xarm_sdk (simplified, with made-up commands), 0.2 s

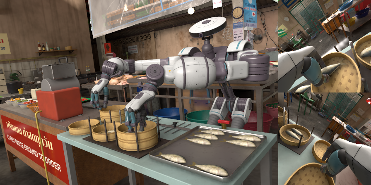R 832 -364 113, -1 1 -100, 100 -1 -1, 18, tips 22 39 154, 30 77 154, 6 77 154. L 982 85 79, 7 3 -100, -100 0 -7, 16, tips 22 -33 153, 23 -83 155, 9 -55 79. Base. Camera 1598 749 379, -69 -71 -15, -70 71 -11
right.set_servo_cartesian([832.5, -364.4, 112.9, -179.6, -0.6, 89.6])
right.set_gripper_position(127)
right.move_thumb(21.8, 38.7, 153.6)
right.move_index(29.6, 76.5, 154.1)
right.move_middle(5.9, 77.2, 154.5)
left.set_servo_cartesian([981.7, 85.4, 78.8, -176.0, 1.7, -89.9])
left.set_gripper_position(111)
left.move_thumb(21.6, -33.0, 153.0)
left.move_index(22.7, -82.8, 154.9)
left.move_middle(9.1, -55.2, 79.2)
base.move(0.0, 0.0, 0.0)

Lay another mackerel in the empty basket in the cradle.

right.set_servo_cartesian([832.4, -364.6, 112.8, -179.6, -0.6, 89.6])
right.set_gripper_position(128)
right.move_thumb(21.7, 38.8, 153.6)
right.move_index(29.6, 76.6, 154.1)
right.move_middle(5.9, 77.3, 154.4)
left.set_servo_cartesian([981.0, 84.4, 77.5, -175.9, 1.7, -89.9])
left.set_gripper_position(6)
left.move_thumb(23.1, -45.4, 150.2)
left.move_index(23.7, -72.3, 152.5)
left.move_middle(9.1, -55.2, 79.1)
